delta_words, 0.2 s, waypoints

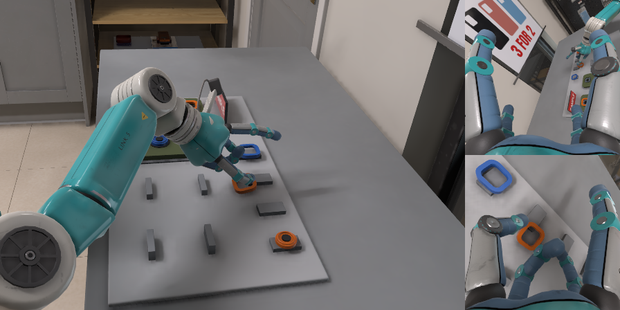R 46 453 654, 70 67 26, 28 8 -96, 50, tips 0 -32 123, 73 0 123, 0 31 123, 18 0 91. L -228 117 1041, 64 7 -77, -77 -4 -64, 126, tips 0 73 123, 73 0 123, 0 -73 123, -73 0 123. Base. Camera 511, 4 55 83, 100 -6 0

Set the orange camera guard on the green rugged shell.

R down 15 tipaway 0 open 1t500500500i500500500m500500500r500500493 L left 1 down 1 B500500500
